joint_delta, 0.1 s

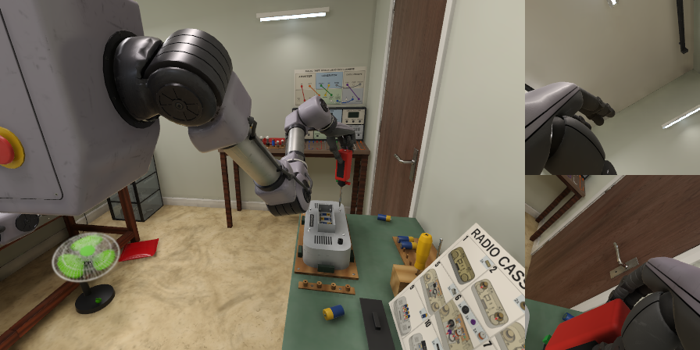R joints 32 20 87 -16 -84 19, 590 -515 314, -3 -34 -94, 83 -53 16, 36, tips 15 21 124, 23 71 125, 5 72 126, -12 43 56, -28 40 51. L joints -52 10 140 10 30 0, 311 270 381, 98 -14 -16, -17 -4 -98, 96, tips 15 12 123, 26 -105 124, 5 -106 125, -16 -106 122, -40 -102 103. Torso joints 587. Base. Camera -322 -375 590, 92 15 -35, 15 -99 -4

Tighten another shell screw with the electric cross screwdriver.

R540482429481539498484t505544481i498476492m500478491r500500500l500500500 L500501500500500500500i500500500m500500500 B500500500
